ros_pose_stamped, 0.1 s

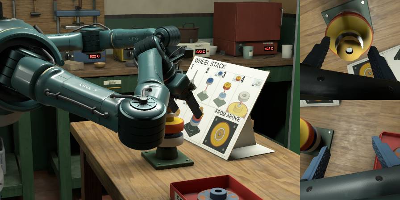R 470 -186 204, 58 18 -79, 30 -95 0, 76. L 504 -5 170, 1 1 -100, 59 81 1, 69. Base. Camera -119 -1277 513, 40 89 -22, 91 -41 0
right_pose: {position: {x: 0.4698, y: -0.1864, z: 0.2045}, orientation: {x: -0.936, y: -0.144, z: -0.317, w: 0.048}}
right_gripper: {position: 0.0764}
left_pose: {position: {x: 0.5044, y: -0.0050, z: 0.1704}, orientation: {x: 0.311, y: 0.950, z: 0.005, w: 0.003}}
left_gripper: {position: 0.0693}
base: {forward: 0.0000, left: 0.0000, turn_left: 0.000}

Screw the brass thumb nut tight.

right_pose: {position: {x: 0.4698, y: -0.1862, z: 0.2045}, orientation: {x: -0.936, y: -0.144, z: -0.317, w: 0.048}}
left_pose: {position: {x: 0.5033, y: -0.0024, z: 0.2004}, orientation: {x: 0.311, y: 0.950, z: 0.005, w: 0.007}}
left_gripper: {position: 0.0799}
base: {forward: -0.0002, left: 0.0000, turn_left: 0.000}
